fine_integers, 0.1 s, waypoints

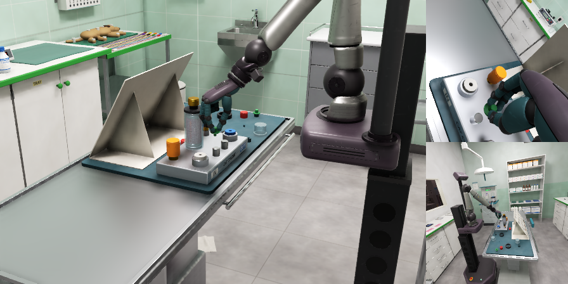R 383 192 145, 4 2 -100, 85 52 4, 4, tips 14 36 124, 24 56 126, 6 55 124, -10 43 56, -22 42 51. Base. Camera -77 1448 635, 32 -87 -37, -94 -35 0
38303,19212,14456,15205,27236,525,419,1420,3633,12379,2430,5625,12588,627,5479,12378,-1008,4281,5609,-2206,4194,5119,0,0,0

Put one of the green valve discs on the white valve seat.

38683,20897,14379,15023,27355,379,0,1614,4379,12168,2286,5037,12390,617,5289,12288,-1018,4271,5598,-2152,4146,5182,-27,43,-6
